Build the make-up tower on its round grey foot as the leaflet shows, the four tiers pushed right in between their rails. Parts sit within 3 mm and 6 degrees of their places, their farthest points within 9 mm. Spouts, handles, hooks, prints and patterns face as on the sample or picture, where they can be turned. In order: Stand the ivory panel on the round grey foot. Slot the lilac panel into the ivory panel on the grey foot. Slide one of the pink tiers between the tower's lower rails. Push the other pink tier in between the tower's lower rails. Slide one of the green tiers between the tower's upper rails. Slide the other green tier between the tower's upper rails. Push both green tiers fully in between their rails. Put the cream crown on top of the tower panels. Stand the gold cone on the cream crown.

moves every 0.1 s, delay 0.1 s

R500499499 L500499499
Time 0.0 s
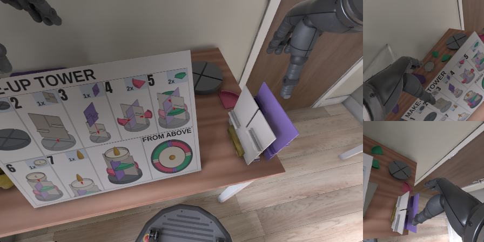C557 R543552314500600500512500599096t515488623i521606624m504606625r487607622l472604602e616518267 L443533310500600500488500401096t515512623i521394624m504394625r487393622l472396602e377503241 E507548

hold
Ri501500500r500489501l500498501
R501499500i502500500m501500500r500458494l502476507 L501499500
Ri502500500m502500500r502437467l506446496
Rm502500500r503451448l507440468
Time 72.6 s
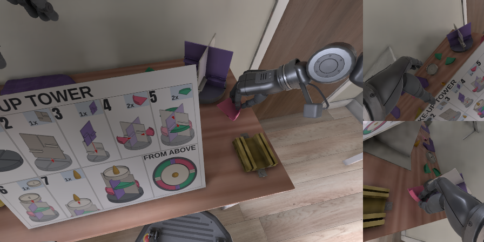C557 R541599330496599516406491532000t514537624i524550625m506552625r490543556l478542551e622534267 L443531309500600500488500401096t515512623i521394624m504394625r487393622l472396602e377502241 E507548

R492495502499521501500e490474504
R492494504500521501500e487476507
R491496505500521500500e488486510
R490496506500522500500
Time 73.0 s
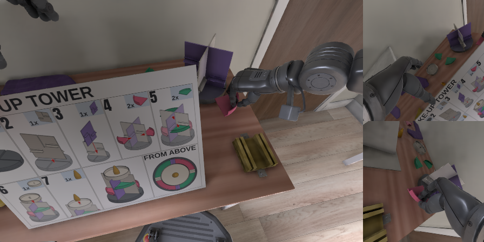C557 R538598332499599517416490554000t514537624i524550625m506552625r490543556l478542551e619527268 L443532309500600500488500401096t515512623i521394624m504394625r487393622l472396602e377502241 E507548

R491495507500522500500
R491495507500521501500
R490495508500520501500
R490496508500520501500
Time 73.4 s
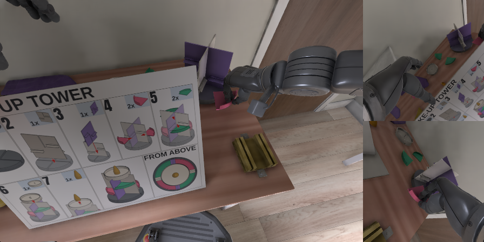C557 R534597335504599516438490578000t514537624i524550625m506552625r490543556l478542551e613527275 L443532309500600500488500401096t515512623i521394624m504394625r487393622l472396602e377502241 E507548

R490497509500519500500e482497518
R491498510500517500500e478496519
R491499511501515500500
R492500511501512500500
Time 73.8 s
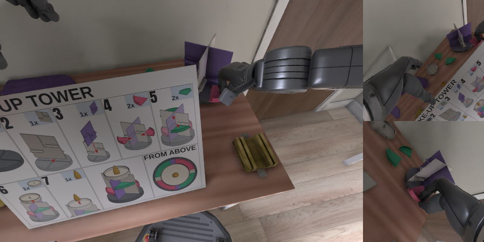C557 R530596338508599514459490591000t514537624i524550625m506552625r490543556l478542551e606526282 L443532309500600500488500401096t515512623i521394624m504394625r487393622l472396602e377502241 E507548

R494502509500507500500
R497502506
hold
hold
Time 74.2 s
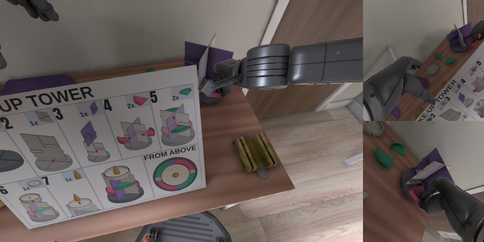C557 R528597342509599513467490594000t514537624i524550625m506552625r490543556l478542551e602526285 L443532309500600500488500401096t515512623i521394624m504394625r487393622l472396602e377502241 E507548

hold
R500499500501500500500t502513496
R499499502501501500500t502512497m500494497
R498499505502501500500t501511497i498494498
R497500507503501501500m500495497
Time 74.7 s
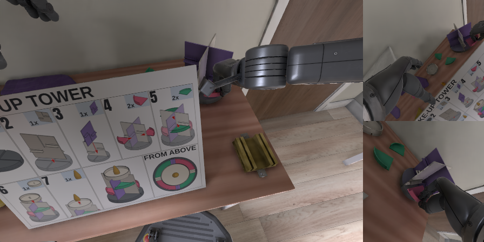C557 R527597343509599514468489594000t514536624i524550625m506552625r490543556l478542551e602527286 L443532309500600500488500401096t515512623i521394624m504394625r487393622l472396602e377502241 E507548

R496501508503501501500
R496501508502501500500
R497501509m499495498
R497501508
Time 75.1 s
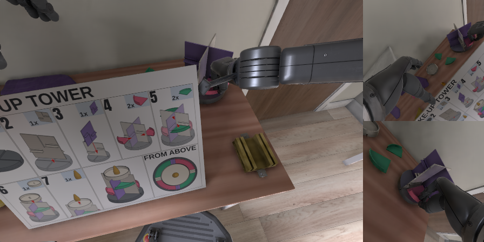C557 R526597346509598517469486594000t514537624i523550626m507552625r490543556l478542551e599528288 L443532309500600500488500401096t515512623i521394624m504394625r487393622l472396602e377502241 E507548

R497501507
R498501506
R499501504
R500500502
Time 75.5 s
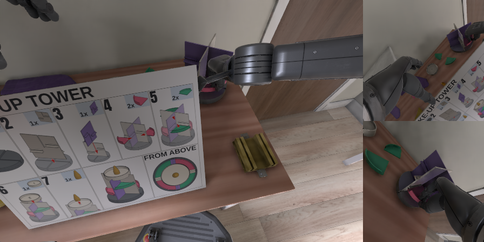C557 R525598349509598517469486594000t514536624i523550625m506552625r490543556l478542551e598529289 L443532309500600500488500401096t515512623i521394624m504394625r487393622l472396602e377502241 E507548

hold
Rt502511496i499496498
hold
Rt502511497
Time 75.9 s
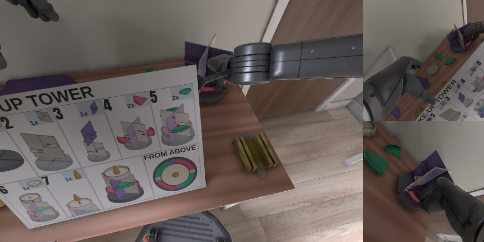C557 R524598350509598517469486594000t514536624i523549625m506551625r490543556l478542551e598529289 L443532309500600500488500401096t515512623i521394624m504394625r487393622l472396602e377502241 E507548

hold
Rt501506499i500498500m500498499
R501499499t500500499i500499500m500499500
Rt500499500i500501500m500501500
R501499499t500499500i500504501m500502500
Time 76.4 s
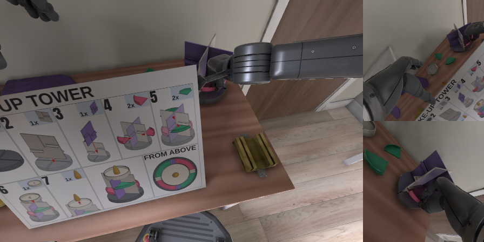C557 R525598350509598517469486594002t514534625i524549625m506552626r490543556l478542551e598529289 L443532309500600500488500401096t515512623i521394624m504394625r487393622l472396602e377502241 E507548

R501499498t500498500i500504500m500503500
Rt500498500i501507501m500503500
Rt501493500i501515500m500510500r500498504l500499503
Ri501519499m500510500
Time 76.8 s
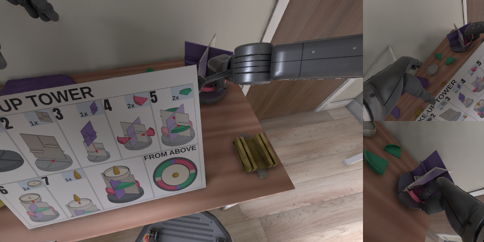C557 R525598349509598517469486594011t514531625i524555627m506557626r490542557l478541551e598529289 L443532309500600500488500401096t515512623i521394624m504394625r487393622l472396602e377502241 E507548

Rt501498500i500514499r500498507l501498506
Ri500504499
Ri500498500r500500504l500500503
Rr500500502l500500502
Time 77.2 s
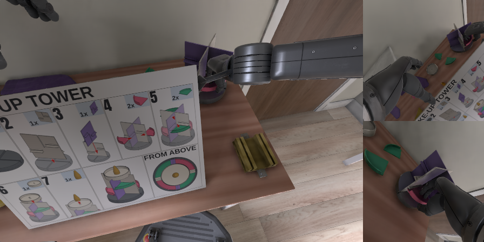C557 R525598349509598517469486594022t515528625i524566625m506565626r490541564l479540557e598529289 L443532309500600500488500401096t515512623i521394624m504394625r487393622l472396602e377502241 E507548

Rr500500502l500500502 Li501500500r500516501l500505502
Li502500500m501500500r500543492l502529507
Li502500500m502500500r502561465l506557491
Lr503546448l507557463
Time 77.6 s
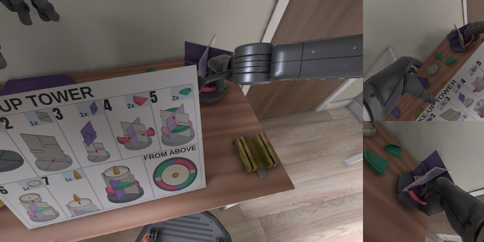C557 R525598349509598517469486594021t515529625i524565625m506565626r490541565l479540559e598529289 L443532309500600500488500401096t515512623i523395624m505394625r487427618l473417609e377502241 E507548

Ll504531455
Ll500506469
Ll500500490
Lt500499500i500505501m500502500r500499496l501499496
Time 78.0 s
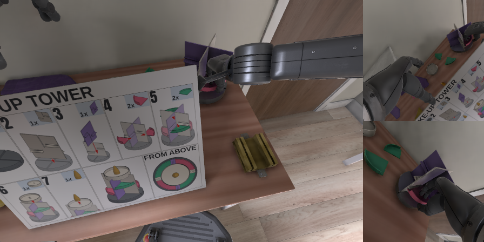C557 R525598349509598517469486594021t515529625i524565625m506565626r490541566l479540559e598529289 L443532309500600500488500401096t515512623i523394624m506394625r490461570l478461562e377502241 E507548

R501496499 L496497495t500493501i500510501m500507500
R501493499e500493498 L490495491t500489501i500514501m500512500
R502486495e503490495 L479492482500499501500t500485501i501512500m500512500l500500499
R503480489e505486492 L469488474t500488500i501511500m500512500
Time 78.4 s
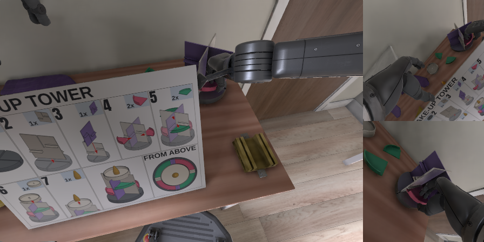C557 R525596349509598517469486594021t515529625i524565625m506565626r490541566l479540559e598527288 L439530306500600500489500401078t515500624i523410626m506405625r490460567l479461560e374506238 E507548

R507476481498499502500 L461485467500499501500t500488500i500511500m500512500
R511476475494498503500 L458484464500499501500t500487500i500512500m500512500
R513479475490497504500 L457485464500498502500t500487500i500512500m500512500
R511480480488496504500 L457484465t500489500i500512500m500512500
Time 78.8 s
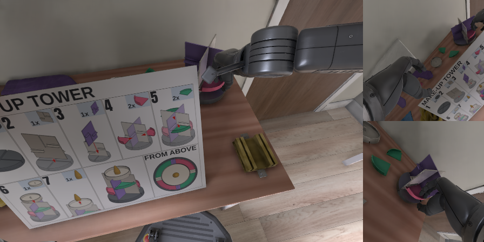C557 R528587341506599511467492594021t515529625i524565625m506565626r490541566l479540559e605522282 L423525293499600501491501400047t515485624i524424626m506421625r490460566l479461560e367523236 E507548

R508485487490496504500 L462486469500499502500t500491500i500506500m500511500
R504491493494498503500 L468488474499499502500t500498500i500504500m500505500e496517497
R503494496497499502500 L473490478t500497500m500503500e498509486
R502496497498499501500 L473491479499499502500i500503499e500504472
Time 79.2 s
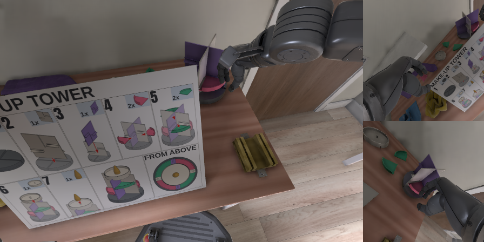C557 R530583337501600501464499593021t515529625i524565625m506565626r490541566l479540559e608520278 L409520282498600500492500400032t515478624i524432626m506430625r490460566l479461560e364531234 E507548

L470493478500499502500t501489497i499506498m500506498r500500498l500500498e501506464
L467498480t500498500i499500500m500501500r500500499l500501500e502509465
L467505486500501501500i500497501l500500501e501516471
L469512495500501502500r500500501l500500501e501518474
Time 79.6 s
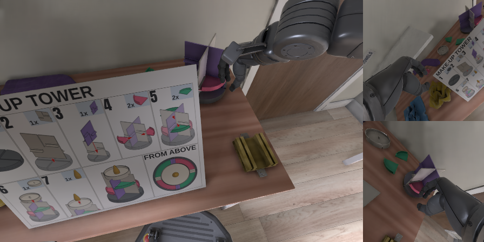C557 R530582336501600500463500593021t515529625i524565625m506565626r490541566l479540559e608520278 L397520275496600500492500400026t515473624i523433625m506433625r490460565l479461559e365535222 E507548

L474521503500502502500e503518473
L478528511500503502500e506515466
L481536518500504502500e510510461
L482542523500504502500e511506465
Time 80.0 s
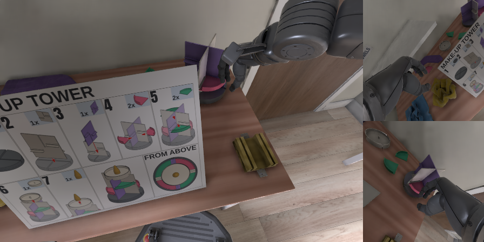C557 R530583336501600500463500593021t515529625i524565625m506565626r490541566l479540559e609520277 L387531279494600501488500401028t515475624i524432626m506432625r490460566l478461560e367541209 E507548

L483546527500504501500e508508476
L484547528501504501500e504512488
L484548527501504501500e502513494
L484549524501504502500
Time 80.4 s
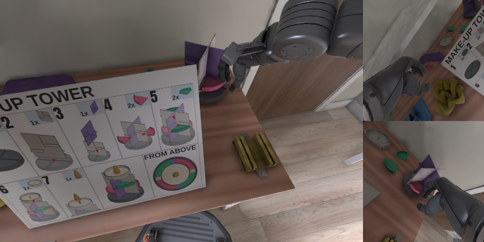C557 R530583336501600500463500593021t515529625i524565625m506565626r490541566l479540559e609520277 L380547288494600501484500401028t515475624i524432626m506432625r490460566l478461560e369544203 E507548

L484548521501504502500
L483549519501503502500
L482550517500502502500
L481550516500502502500
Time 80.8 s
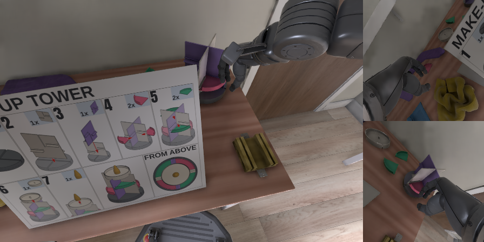C557 R530582336501600500463500593021t515529625i524565625m506565626r490541566l479540559e609520277 L372569297492600502478500402028t515475624i524432626m506432625r490460566l478461560e370548201 E507548

L482548516501502502500e499507503
Re498497500 L485544519501503501500e496507509
L489538526501503501500e492504519
L493532532501503502500e490501526
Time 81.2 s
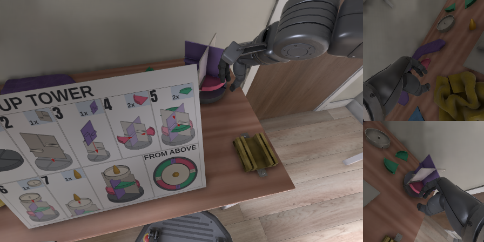C557 R530582336501600500463500593021t515529625i524565625m506565626r490541566l479540559e608520277 L365587305490600503475500403028t515475624i524432626m506432625r490460566l478461560e368550205 E507548

L498528538500504502500
L501523544500505502500
L504517550501505501500
L506514553501505501500
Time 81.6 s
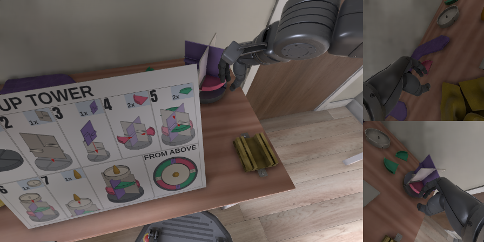C557 R530582336501600500463500593021t515529625i524565625m506565626r490541566l479540559e609519277 L365597321489599503469500405028t515475624i524432626m506432625r490460566l478461560e364549220 E507548

L508513554501505502500
L508512553501505502500
L507514546501504501500
L506514535501503501500
